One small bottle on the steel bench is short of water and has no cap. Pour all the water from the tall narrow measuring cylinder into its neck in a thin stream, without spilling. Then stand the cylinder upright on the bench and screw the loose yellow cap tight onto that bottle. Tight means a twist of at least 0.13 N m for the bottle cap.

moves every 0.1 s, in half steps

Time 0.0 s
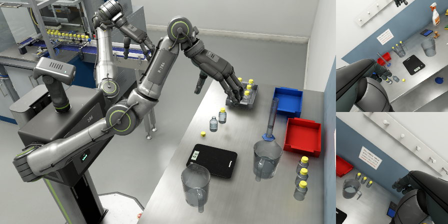C538 R531636443500600500592500462114t518487647i525624648m505625649r485625645l467623622e453644430 L452656554500600500408500538114t518513647i525376648m505376649r485375645l467377622e397638636

R496498499 L496498499
hold
Li501500500r500513501l500503501
Li502500500m501500500r500549492l502526508
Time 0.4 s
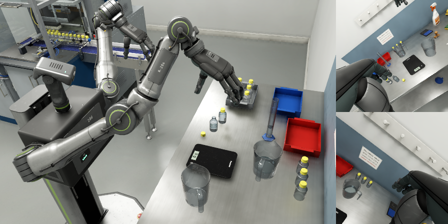C538 R531636443500600500592500462114t518487647i525624648m505625649r485625645l467623622e453644431 L452656555500600500408500538114t518513647i526376649m505376649r485385646l467381624e398639636

L497498497i503500500m502500500r502569465l507563495
Lm502500500r503556438l509570461
Lr503524447l506542446
Lm501500500l501510460
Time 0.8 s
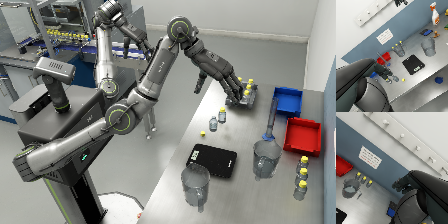C538 R531636443500600500592500462114t518487647i525624648m505625649r485625645l467623622e453644431 L452656554500600500408500538114t518513647i528376648m507376649r488452582l475455582e397638636

Ll500499486
Lr500500498l500498495
R495496497 L496494499l500499496
R495486497e501486502 L496484499l501500498e507488502
